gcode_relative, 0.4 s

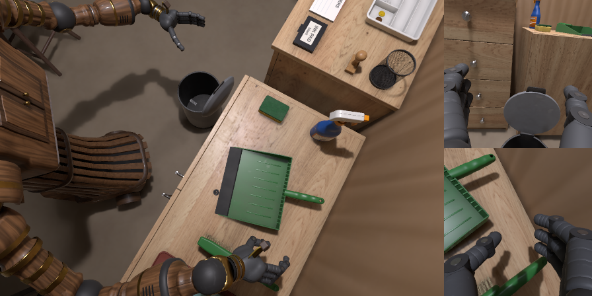R 662 -541 947, 72 -12 -68, 30 -84 46, 46, tips 0 -33 145, 23 30 146, 0 31 147, -23 31 146. L 613 334 747, 66 -74 -7, -75 -67 1, 126, tips 0 76 145, 23 -74 147, 0 -74 147, -23 -74 147. Camera 567 -364 1740, 4 19 -98, 97 -26 -1

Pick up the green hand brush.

T1 G91 G1 X-25.3 Y-22.3 Z0.2 A11.9 B-1.1 C-26.2 S45.9
